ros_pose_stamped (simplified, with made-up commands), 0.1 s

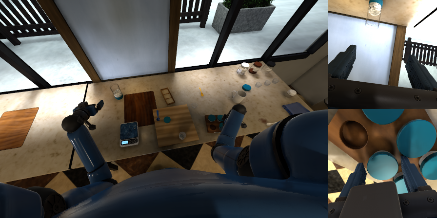R 395 -531 56, 0 0 -100, 71 -71 0, 68. L 576 330 312, 85 0 -53, 0 100 0, 94. Base. Head -10 57. Camera 99 -13 894, 53 -10 -84, -18 -98 0
right_pose: {position: {x: 0.3949, y: -0.5311, z: 0.0557}, orientation: {x: 0.924, y: 0.382, z: 0.000, w: 0.001}}
right_gripper: {position: 0.0682}
left_pose: {position: {x: 0.5759, y: 0.3296, z: 0.3124}, orientation: {x: -0.002, y: 0.875, z: 0.000, w: 0.485}}
left_gripper: {position: 0.0940}
base: {forward: 0.0000, left: 0.0000, turn_left: 0.000}
head: {pan: -0.181, tilt: 1.001}

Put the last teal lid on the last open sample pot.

right_pose: {position: {x: 0.3951, y: -0.5312, z: 0.0629}, orientation: {x: 0.924, y: 0.382, z: -0.001, w: 0.000}}
left_pose: {position: {x: 0.5758, y: 0.3297, z: 0.3124}, orientation: {x: -0.002, y: 0.875, z: 0.000, w: 0.485}}
head: {pan: -0.181, tilt: 1.000}
